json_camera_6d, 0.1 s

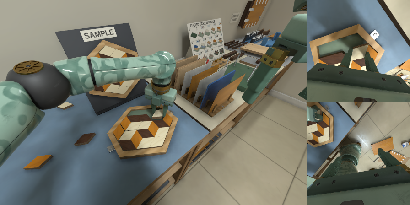R 239 -15 223, 0 73 68, 100 -5 5, 110. L 23 40 504, -1 73 68, 91 29 -29, 37. Base. Camera 420, 0 -73 -68
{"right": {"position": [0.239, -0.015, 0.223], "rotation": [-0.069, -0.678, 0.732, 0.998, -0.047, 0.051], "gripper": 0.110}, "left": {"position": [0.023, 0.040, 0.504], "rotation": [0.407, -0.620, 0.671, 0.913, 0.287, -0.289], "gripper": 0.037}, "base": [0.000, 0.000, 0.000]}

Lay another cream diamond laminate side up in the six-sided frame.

{"right": {"position": [0.239, -0.015, 0.223], "rotation": [-0.069, -0.678, 0.732, 0.998, -0.047, 0.051], "gripper": 0.110}, "left": {"position": [0.024, 0.045, 0.504], "rotation": [0.406, -0.620, 0.671, 0.914, 0.286, -0.289], "gripper": 0.027}, "base": [0.000, 0.000, 0.000]}
